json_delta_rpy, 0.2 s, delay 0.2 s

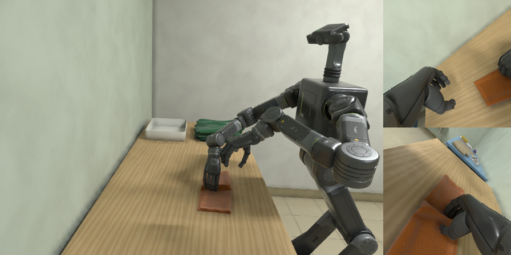R 442 7 19, 1 3 -100, 8 100 3, 29, tips 15 25 124, 21 69 126, 4 69 125, -12 69 122, -28 71 109. L 398 248 252, 14 0 -99, -99 1 -14, 40, tips 14 -19 124, 21 -74 125, 4 -75 125, -13 -75 122, -28 -77 110. Base. Camera 535 1233 678, 2 -96 -29, -100 -4 5

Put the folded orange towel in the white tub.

{"right": {"grip": 0.04, "thumb": {"thumb_x": 1.4, "thumb_y": 12.0, "thumb_z": -4.8}, "index": {"index_x": 0.0, "index_y": -5.9, "index_z": -2.8}, "middle": {"middle_x": 0.0, "middle_y": -3.4, "middle_z": -2.4}}}
